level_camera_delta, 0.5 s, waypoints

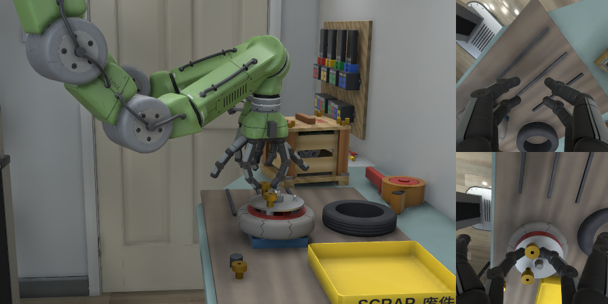R 75 317 1149, -2 100 6, 96 0 27, 126, tips 19 -99 131, 18 104 128, -18 19 148, -18 -19 148. L 70 322 1330, 0 100 0, 64 0 77, 39, tips 18 28 147, 18 -27 146, -18 -27 147, -18 27 146. Base. Camera 442, 0 22 98, 100 -1 0

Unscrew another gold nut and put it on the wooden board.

R488501486500373500500t500500500i500501499m500491498r500509498 L500500500500500500501t500500500i500499500m500499500r500500500 B500500500
